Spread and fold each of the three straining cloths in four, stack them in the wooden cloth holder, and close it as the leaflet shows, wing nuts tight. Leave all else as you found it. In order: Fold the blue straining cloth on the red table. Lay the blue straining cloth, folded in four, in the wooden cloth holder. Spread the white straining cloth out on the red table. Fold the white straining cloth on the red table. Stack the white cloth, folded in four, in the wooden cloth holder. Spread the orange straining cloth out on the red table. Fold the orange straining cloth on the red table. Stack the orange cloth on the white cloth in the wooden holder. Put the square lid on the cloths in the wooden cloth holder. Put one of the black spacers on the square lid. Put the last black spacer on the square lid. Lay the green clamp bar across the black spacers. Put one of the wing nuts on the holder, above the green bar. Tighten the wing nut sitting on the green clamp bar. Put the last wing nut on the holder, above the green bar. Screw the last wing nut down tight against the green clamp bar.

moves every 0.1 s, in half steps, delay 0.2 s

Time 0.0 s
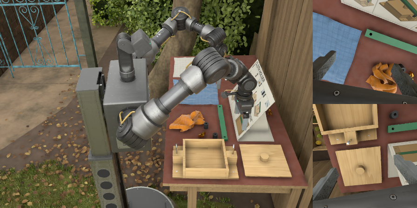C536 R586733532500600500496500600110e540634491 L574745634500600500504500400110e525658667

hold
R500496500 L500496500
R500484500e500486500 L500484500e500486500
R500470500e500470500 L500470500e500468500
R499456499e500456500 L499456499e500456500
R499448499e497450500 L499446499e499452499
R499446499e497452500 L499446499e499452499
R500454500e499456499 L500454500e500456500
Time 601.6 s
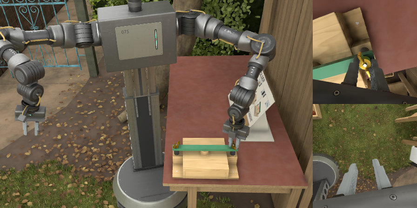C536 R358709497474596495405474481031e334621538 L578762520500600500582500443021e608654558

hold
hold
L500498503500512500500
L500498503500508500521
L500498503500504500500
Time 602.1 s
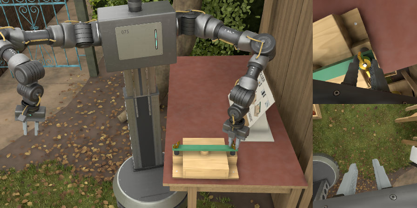C536 R358709497474596495405474481031e334621538 L578762520500600500578500438021e608654558

L500498503500502500500
hold
hold
L500500497
hold
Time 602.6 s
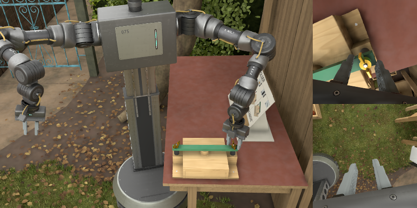C536 R358709498474596495405474481031e334621538 L578762520500600500578500438042e608653558

hold
hold
hold
L501488501
L501474501500500500505
L500462503
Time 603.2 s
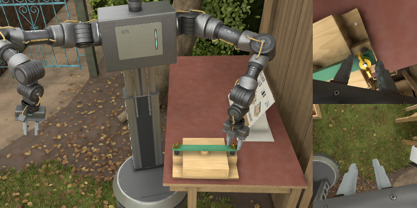C536 R358709498474596495405474481031e334621538 L578762520500600500578500437042e608653557

L499454507500498500513
L501446528500494500500
L500444552500488500520
L500458572500486500500
L501476578501484501522
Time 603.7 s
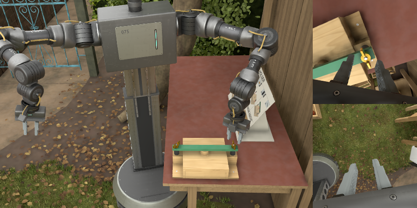C536 R357709497474596495405474481031e334621538 L578752522500600499579500439042e611647561

L502492582501484501500
L501498581501486501505
L501502583501486499500
L501500586501486499503
L501500592500486500500
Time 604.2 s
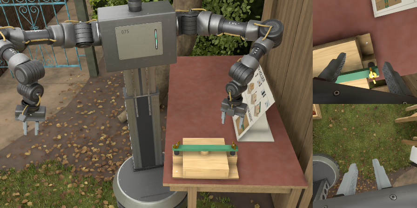C536 R358709498474596495405474481031e334621538 L578746542499600499586500450073e619645575

L501500598501486501503
L501502603501484501500
L503502602500484500500
L502500582500488500500
L499500559500492500500
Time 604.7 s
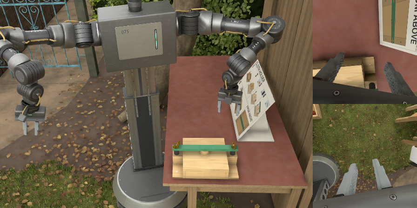C536 R358709498474596495405474481031e334621538 L579746567500600500592500462079e626648593

L499500530
hold
hold
hold
hold
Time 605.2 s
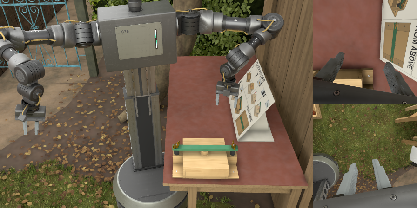C536 R357709498474596495405474481031e334621538 L579746580500600499595500468079e628650604

hold
hold
hold
hold
hold
